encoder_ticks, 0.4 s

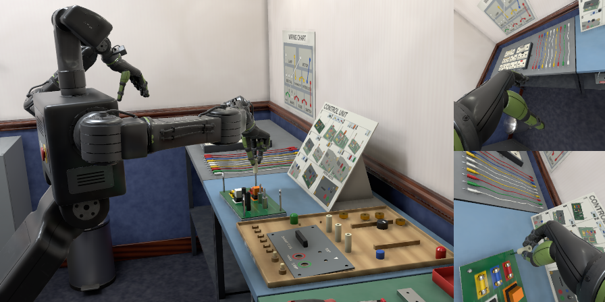R joints 86 -7 -89 54 64 -58 31, 601 149 113, 5 -6 -100, 82 57 1, 7, tips 16 34 124, 24 56 125, 6 56 126, -10 43 56, -22 42 51. L joints 109 103 -64 117 86 -100 30, 300 501 321, -1 0 -100, -94 -35 1, 96, tips 15 12 123, 21 -106 124, 4 -106 125, -13 -107 122, -28 -104 102. Torso joints 355. Base. Camera -176 -1339 579, 40 88 -25, 90 -42 -5
3032,1970,1036,2662,2774,1394,2404,7,16,34,124,24,56,125,6,56,126,-10,43,56,-22,42,51,3283,3223,1318,3379,3027,911,2385,96,15,12,123,21,-106,124,4,-106,125,-13,-107,122,-28,-104,102,355,0,0,2048

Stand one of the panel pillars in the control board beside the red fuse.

2985,1961,1020,2641,2738,1432,2412,0,16,44,122,23,53,124,6,51,124,-10,43,56,-21,41,52,3283,3224,1318,3379,3027,911,2385,96,15,12,123,21,-106,124,4,-106,125,-13,-107,122,-28,-104,102,355,0,0,2048
